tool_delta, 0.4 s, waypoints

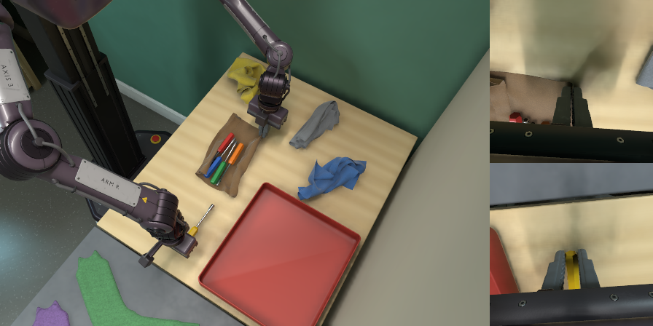R -152 1134 365, 3 100 5, -85 0 53, 17. L 82 1135 736, -7 99 -12, 85 0 -53, 2. Base. Camera 1957, 2 88 48, 100 -2 0

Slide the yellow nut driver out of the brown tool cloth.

R500500500500500500498 L500502503500500500515 B500500500
